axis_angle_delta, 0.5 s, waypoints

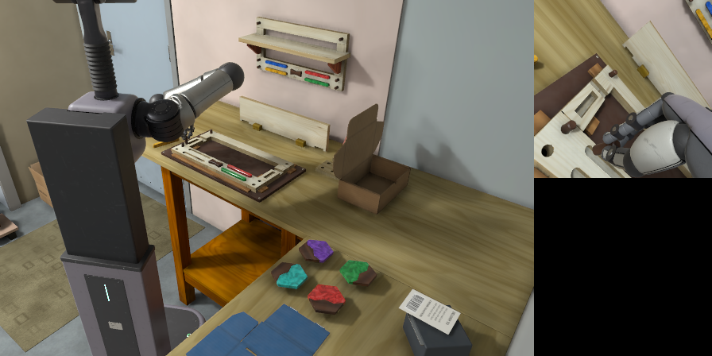R 420 -81 970, 5 -4 -100, 84 -55 6, 2, tips 12 29 104, 20 41 105, 6 47 105, -8 36 47. Base. Camera -1026 -652 1728, 84 14 -53, 17 -98 1

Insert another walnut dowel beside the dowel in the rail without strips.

position: 0.1 4.6 -1.4; rotation: 0.01 0.01 1.00 3.5; gripper: 0.0; thumb: 0.0 1.1 -0.3; index: -0.1 -0.4 -0.1; middle: -0.1 -0.8 -0.4; ring: 0.0 0.0 0.0
base: 0.0 0.0 0.0
